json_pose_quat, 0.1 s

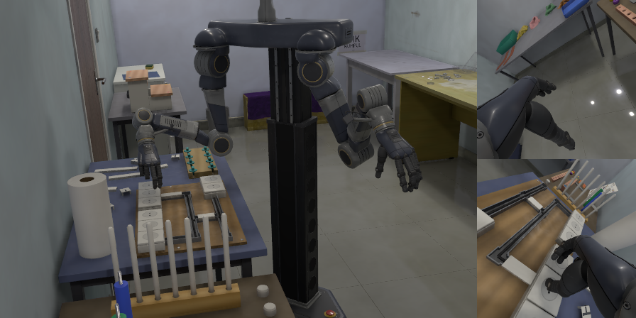R 349 -286 88, 1 1 -100, 63 77 1, 38, tips 15 21 124, 24 73 125, 7 73 126, -10 40 66, -21 39 60. L 268 538 215, 0 0 -100, -50 -87 0, 96, tips 15 12 123, 21 -106 124, 4 -106 125, -13 -107 122, -28 -104 102. Base. Camera 1607 1015 772, -76 -56 -33, -58 81 -6
{"right": {"position": [0.349, -0.286, 0.088], "rotation": [0.003, 0.337, 0.941, 0.005], "gripper": 0.038, "thumb": [0.015, 0.021, 0.124], "index": [0.024, 0.073, 0.125], "middle": [0.007, 0.073, 0.126], "ring": [-0.010, 0.040, 0.066], "little": [-0.021, 0.039, 0.060]}, "left": {"position": [0.268, 0.538, 0.215], "rotation": [0.002, -0.967, 0.256, 0.000], "gripper": 0.096, "thumb": [0.015, 0.012, 0.123], "index": [0.021, -0.106, 0.124], "middle": [0.004, -0.106, 0.125], "ring": [-0.013, -0.107, 0.122], "little": [-0.028, -0.104, 0.102]}, "base": [0.000, 0.000, 0.000]}

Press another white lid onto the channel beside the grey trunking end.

{"right": {"position": [0.352, -0.337, 0.087], "rotation": [0.001, 0.354, 0.935, -0.001], "gripper": 0.037, "index": [0.024, 0.074, 0.125], "middle": [0.007, 0.074, 0.126], "ring": [-0.010, 0.040, 0.065]}}
